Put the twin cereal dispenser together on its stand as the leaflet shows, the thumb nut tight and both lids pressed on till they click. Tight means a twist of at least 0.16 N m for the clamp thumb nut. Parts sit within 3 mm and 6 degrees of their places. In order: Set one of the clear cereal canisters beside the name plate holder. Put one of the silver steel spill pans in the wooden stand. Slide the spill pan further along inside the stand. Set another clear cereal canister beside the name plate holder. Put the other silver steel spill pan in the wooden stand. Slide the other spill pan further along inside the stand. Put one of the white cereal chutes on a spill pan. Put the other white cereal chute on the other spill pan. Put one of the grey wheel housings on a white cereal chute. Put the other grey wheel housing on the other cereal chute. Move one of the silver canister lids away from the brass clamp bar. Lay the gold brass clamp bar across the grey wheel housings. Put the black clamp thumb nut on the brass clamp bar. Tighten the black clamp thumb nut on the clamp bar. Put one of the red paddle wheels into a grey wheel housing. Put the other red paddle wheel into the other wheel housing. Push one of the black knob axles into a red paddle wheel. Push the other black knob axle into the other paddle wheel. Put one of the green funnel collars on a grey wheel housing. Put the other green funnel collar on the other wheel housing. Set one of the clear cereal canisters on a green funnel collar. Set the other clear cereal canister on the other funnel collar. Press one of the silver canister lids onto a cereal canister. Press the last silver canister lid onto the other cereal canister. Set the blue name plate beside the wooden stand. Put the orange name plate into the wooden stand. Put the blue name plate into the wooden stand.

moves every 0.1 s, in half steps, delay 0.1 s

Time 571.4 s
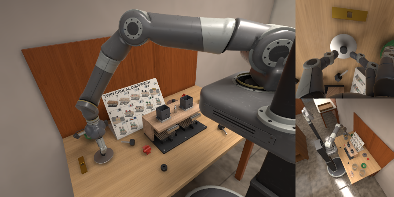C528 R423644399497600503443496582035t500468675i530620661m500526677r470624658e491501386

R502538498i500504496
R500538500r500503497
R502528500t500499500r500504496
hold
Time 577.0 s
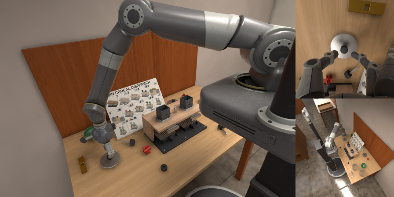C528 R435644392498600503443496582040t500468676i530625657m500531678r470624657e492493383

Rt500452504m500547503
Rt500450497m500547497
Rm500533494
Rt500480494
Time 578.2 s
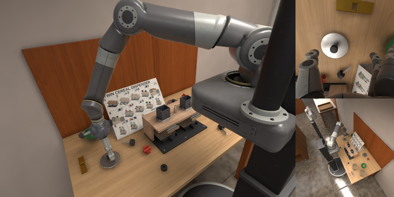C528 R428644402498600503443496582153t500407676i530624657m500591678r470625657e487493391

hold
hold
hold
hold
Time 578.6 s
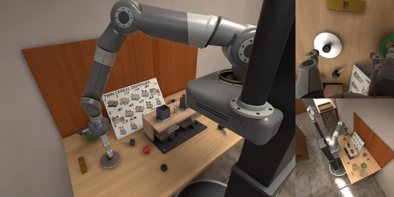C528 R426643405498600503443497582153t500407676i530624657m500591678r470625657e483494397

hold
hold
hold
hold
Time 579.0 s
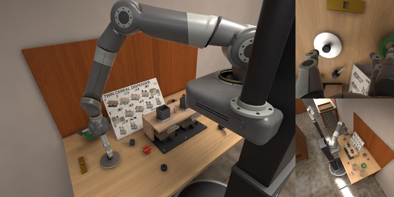C528 R426644405498600503443496582153t500407676i530624657m500591678r470625657e483493397

Rt500501500m500499500
Rt500509500m500491500
Rt500512500m500488500
Rt500511500m500489500
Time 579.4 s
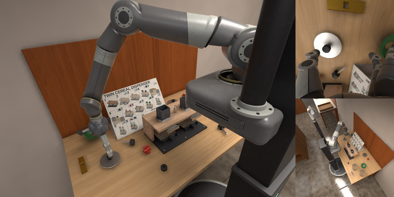C528 R426644405498600503443496582153t500410676i530624657m500587678r470625657e483493397

Rt500509499m500489499
Rt500508500m500489500
Rt500507500m500489500
Rt500506500m500488500
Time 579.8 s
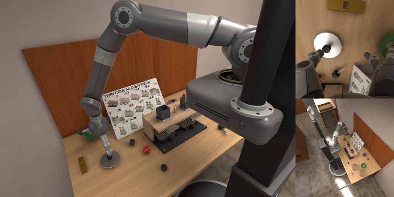C528 R426644405498600503443496582123t500424676i530624657m500570678r470625657e483493397

Rt500507500m500489500
Rt500507500m500489500
Rt500508499m500488500
Rt500509499m500488499
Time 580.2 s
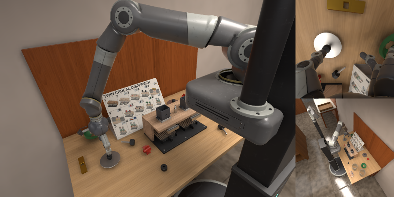C528 R426644405498600503443496582104t500431676i530624657m500558678r470625657e483493397

Rt500509499m500488494
Rt500509500m500488488
Rt500510500m500487484
Rt500510500m500489488
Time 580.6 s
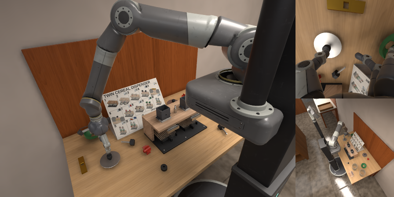C528 R426644405498600503443496582075t500441676i530624657m500539669r470625657e483493397

Rt500510498m500497493
Rt500512491m500498498
Rt500512487
Rt500512484
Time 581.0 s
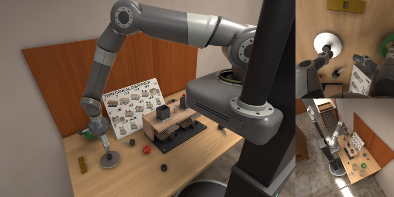C528 R426644405498600503443496582054t500455671i530624657m500532660r470625657e483493397

Rt500510493m500496499
Rt500506501i500497502m500486495r500497503
Rt500497502i500500499m500500501r500499500
Rt500499497i500501499r500500499
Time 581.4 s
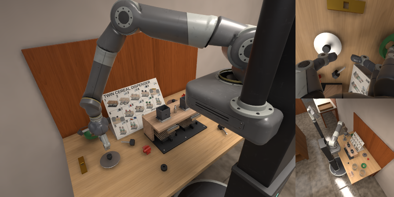C528 R426644405498600503443496582035t500467662i530622659m500524657r470623658e483493397

Rt500500496m500507503r500502498
Rt500500499m500499499
Rt500506499i500494505m500487495r500497503
Rt500501499i500500501m500501500r500500501
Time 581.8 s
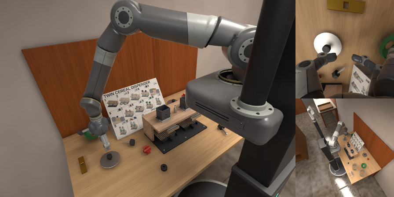C528 R426644405498600503443496582040t500465659i530625657m500528660r470625657e483493397

Rt500505497i500499501m500498499r500498502
Rt500499499i500503497m500508502r500501499
hold
R496502496500492500500t500498501r500504496
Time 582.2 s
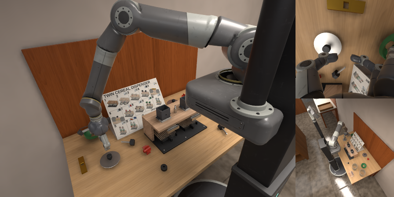C528 R426644405498600503443496582036t500469657i530623658m500528659r470621660e483493397

R487504491500480500500
R477506486500466498500
R468508479500452498500
R466510475500444498500
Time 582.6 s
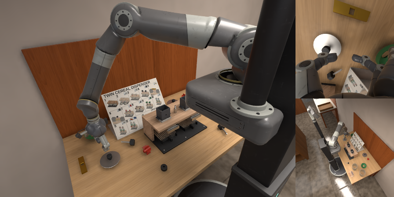C528 R423644403499600503431497573040t500467658i530624657m500530660r470622660e482496397

R464510473500442498500
R464512475500442498500
R462512475500442498500
R462510475498442500500
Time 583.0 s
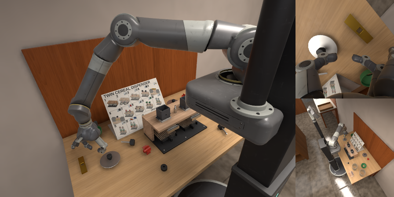C528 R414647397500600502405499530040t500467658i530624657m500531660r470622660e481504397

R464510473498442500500
R464510475500442500500
R462512473500442500500
R462512475498444498500
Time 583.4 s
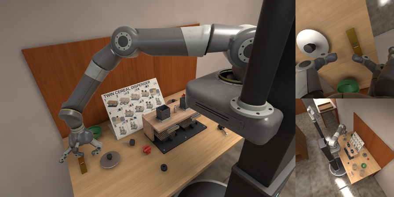C528 R405650391500600501401500485040t500467658i530624657m500531660r470622660e479513396

R466514477498446500500
R472518482500456500500
R483526485500472500500
R491524493500486502500
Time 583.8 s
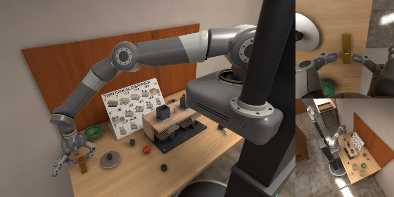C528 R399653387501600501412501453040t500467658i530624657m500531660r470622660e479526393

hold
hold
R500498500500500500500
hold
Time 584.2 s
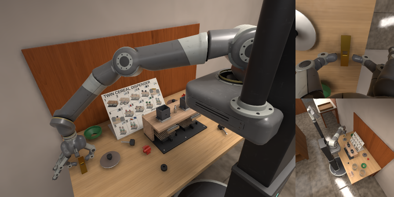C528 R398656386500600501415500447040t500467658i530624657m500531660r470622660e479530392

hold
hold
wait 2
R498500498
hold
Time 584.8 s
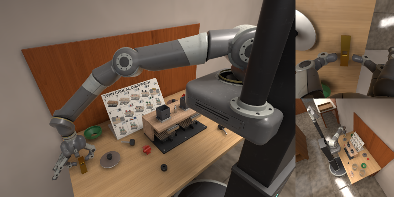C528 R398656386500600501415501447040t500467658i530624657m500531660r470622660e479530391

hold
R502502500
R502514500
R500526500498500500500
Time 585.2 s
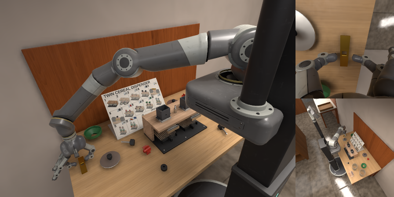C528 R397656386500600501415501447040t500467658i530624657m500531660r470622660e479531391

R500528500
R500522500
R500512500
R500504500
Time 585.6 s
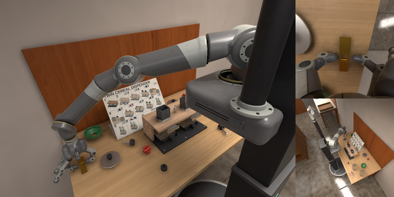C528 R398661386500600500415500447040t500467658i530624657m500531659r470622660e480537390

Rm500501501
hold
Rt500506500m500497501r500503497
Rm500496501
Rm500496501
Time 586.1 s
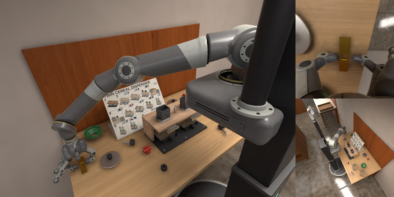C528 R397661386500600500415500447037t500469657i530624657m500529659r470621660e480538390

Rm500496501
Rt500502501m500496501
Rt500497500m500496500
Rm500495500
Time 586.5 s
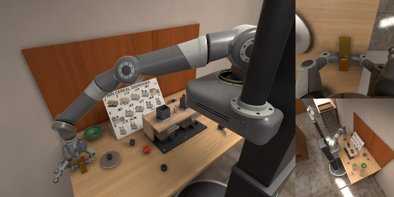C528 R397661386500600500415500447029t500473658i530624657m500524660r470621661e480538390

Rm500495500
hold
Rt500501500m500500501
Rt500507498i500498502m500492496r500502498
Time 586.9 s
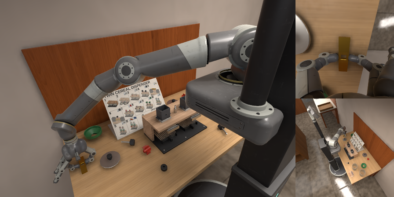C528 R397661385500600500415500447027t500470657i530624657m500520659r470621661e480538390

Rt500513495i500495504m500483491r500498501
Rt500516493i500493506m500477487r500495504
Ri500492506m500479488r500494505
Rt500515494i500492506m500477488r500495503
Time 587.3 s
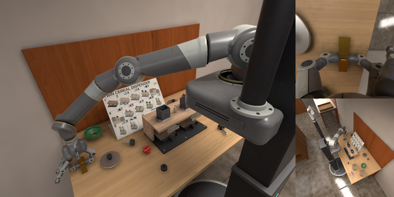C528 R397662386500600500415500447022t500474656i530619661m500519658r470614666e480538390

Rt500515494i500492506r500496502
Ri500492505r500497502
R502498500i500492505m500477487r500492505
R510476505500504500500i500492505r500492505
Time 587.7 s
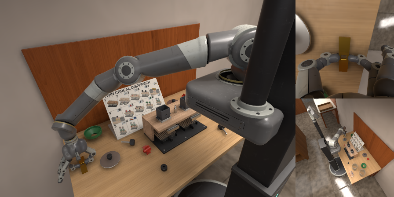C528 R398661386500600500415500447021t500474657i530609668m500519659r470609669e480538390

R523452510500508500500i500493504r500495503
R540438521500514500500i500492504r500497501
R559440527500520500500i500492504m500476486r500498501
R567440530500524500500
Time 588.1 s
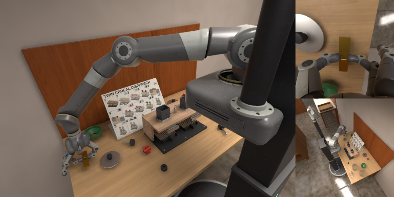C528 R404652389500600500411500454021t500475657i530600673m500519659r470601674e479522395

R577432533500528498500i500496503r500496502
R586424541500532498500r500497501
R592418544500534498500
R596418544498534498500r500498501
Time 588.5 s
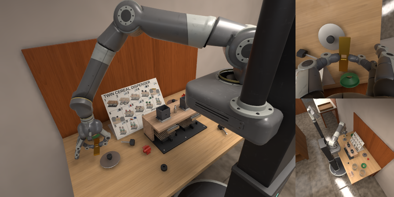C528 R422637397499600500403499475021t500475657i530596676m500519659r470598675e484495403

R596422544500534496500i500499500r500497501e557398529
R598424544500534496500
R598428546500534498500
R602432547500536498500
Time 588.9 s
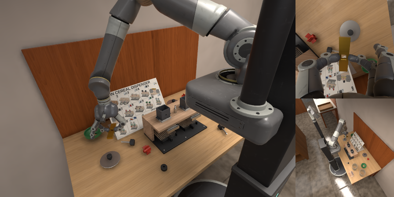C528 R441622405499600500400499498021t500475657i530594677m500519659r470595676e497471409

R604438547500536496500
R607442551498536496500
R609448551498536498500
R609454551500534498500
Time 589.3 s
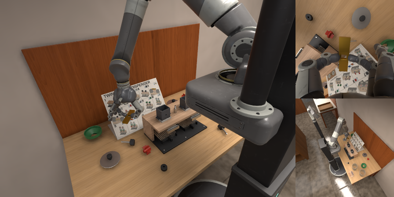C528 R467606417499600500404499529021t500475657i530594676m500519659r470595676e513453411

R613460552500534498500
R615468552500536498500
R615478554500536498500
R617486554500534498500
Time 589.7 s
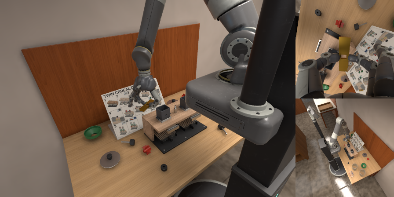C528 R492599428499600500416499554021t500475657i530594676m500519659r470595676e531441413

R617492554498534498500
R617496554498536498500
R613508552500538498500
R598524546500536498500
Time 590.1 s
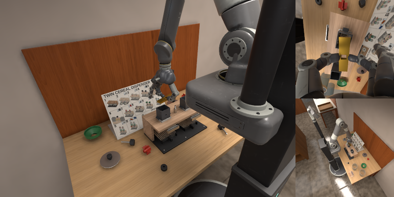C528 R518597441499600500433499575021t500475657i530594676m500519659r470595676e546436417

R558538525500522498500
R519544508502508498500
R500530500502502498500
hold
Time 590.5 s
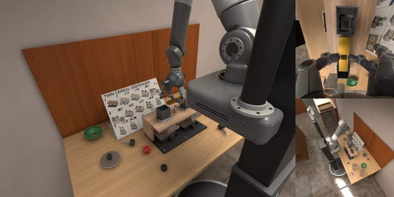C528 R529606445499600499445500583021t500475657i530594676m500519659r470595676e547441426

R500498500
hold
hold
hold
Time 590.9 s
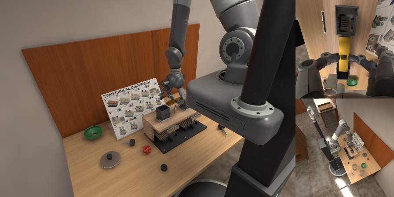C528 R529606445500600500445500583021t500475657i530594676m500519659r470595676e546441426

hold
hold
R502500502498500498500
R502504504
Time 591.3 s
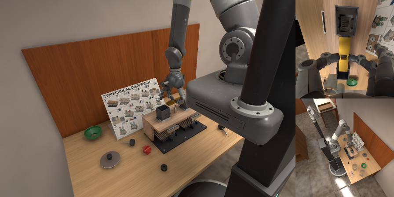C528 R529606445500600500445500583021t500475657i530594676m500519659r470595676e546441426

R502518504
R500532500
R500540498
R500540500
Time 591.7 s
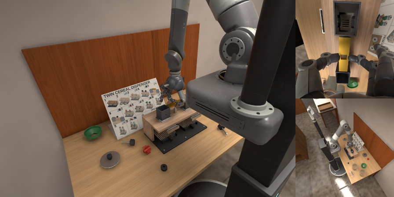C528 R529612446500600499445501583021t500475657i530594676m500519659r470595676e543445430

R500532502
R500522500
R502516498
R500514500
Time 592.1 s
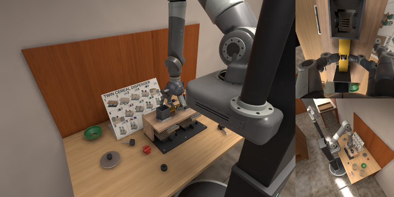C528 R529618446501600499445501583021t500475657i530594676m500519659r470595676e538451435

hold
R500500500
hold
hold
R500502500t500508497m500487494
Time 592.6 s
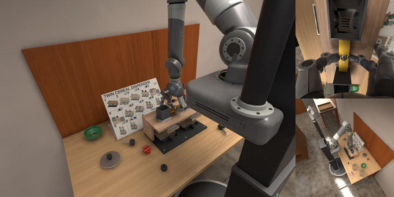C528 R529620446500600499445501583021t500475657i530594676m500519659r470595676e537453436

Rt500501500m500499500
Rt500498500m500501500
Rt500497500m500502500
R500500500t500496500m500503500
R500496500t500493500i500509496m500509500r500509496
R500480500i500519490r500517491
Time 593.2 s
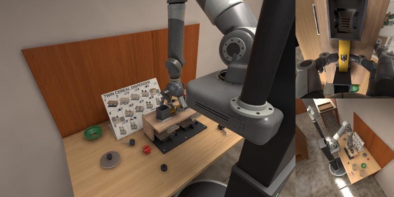C528 R529620446500600499445501583027t500471657i530594676m500522660r470595676e537453436

R500462500t500498500i500523486r500517490
R502446500i500518487m500502500r500516489
R502438500t500501501r500514489
R500446500t500501501i500507494r500511492
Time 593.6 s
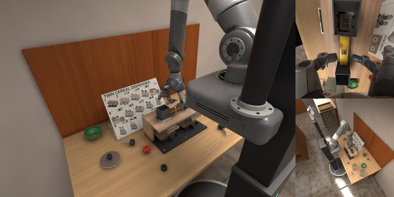C528 R529610446500600499445501583039t500467657i530618662m500530660r470615664e542446431

R500462500i500505496r500507495
R498482500
hold
Rr500501499
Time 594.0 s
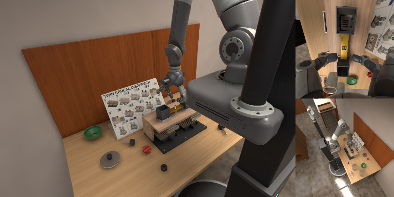C528 R529603446500600499445501583038t500468658i530624657m500530660r470624658e548440424

hold
Rm500500501
Rt500493508i500496504m500507507r500497503
Rt500476517i500485511m500526517r500489508
Rt500454519i500478515m500547518r500477515
